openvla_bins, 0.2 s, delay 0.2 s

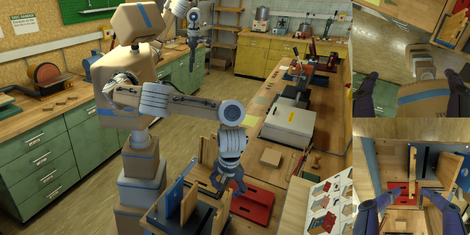R 164 239 776, 8 77 63, -86 -27 44, 38, tips 0 -28 146, 0 27 147. L 82 -272 1224, -1 86 51, -14 50 -85, 126, tips 0 75 146, 0 -74 147. Base. Camera 813, 1 -86 -51

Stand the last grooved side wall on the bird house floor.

128 128 130 128 128 128 77 128 128 128 128 128 128 128 128 128 128 128 128 255 128 128 128 128 128 128 128 128 128
